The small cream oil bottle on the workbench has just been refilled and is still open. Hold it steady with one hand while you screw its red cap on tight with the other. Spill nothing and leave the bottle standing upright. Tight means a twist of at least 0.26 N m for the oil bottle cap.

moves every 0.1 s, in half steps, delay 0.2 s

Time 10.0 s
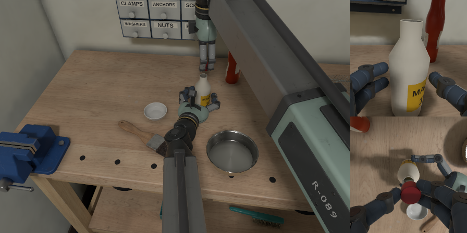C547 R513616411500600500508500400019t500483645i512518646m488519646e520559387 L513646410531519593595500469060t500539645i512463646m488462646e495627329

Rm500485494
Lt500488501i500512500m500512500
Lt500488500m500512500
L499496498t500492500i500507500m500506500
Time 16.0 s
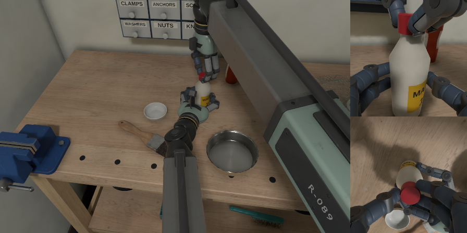C547 R513627411500600500547500412019t500482645i512518646m488518646e520568387 L513646409531519593595500468042t500530645i512471646m488471646e495627328

Lt500473491m500523493
Rt500508497i500494498m500493497
Rt500499500i500499500m500499500
R498498499t500498500i500502500m500502500
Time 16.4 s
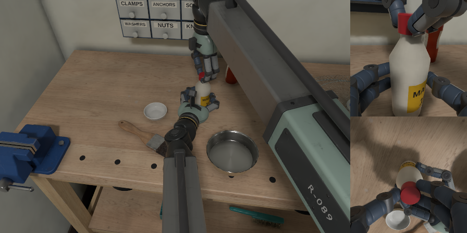C547 R513627411500600500546500411019t500482645i512518646m488518646e519568387 L513646409531519593595500469042t500530645i512471646m488471646e495627328

Rt500496500i500504500m500504500
R498498499500492500500i500505500m500505500
R499498498500478500500t500497500
R499498498500450500500t500498500i500502500m500501500
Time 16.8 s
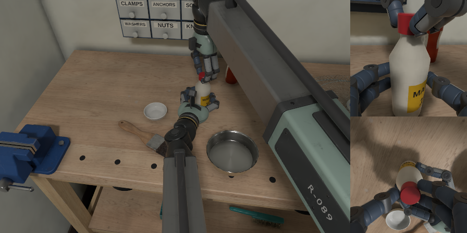C547 R513627411500600500547500412027t500478645i512521646m488522646e519568387 L513646410531519593595500468042t500530645i512471646m488471646e495627328

R499496498500416500500t500498500
R497496497500386500500t500498500i500501500m500500501
R497496497500364500500
R497498495500354500500m500501500
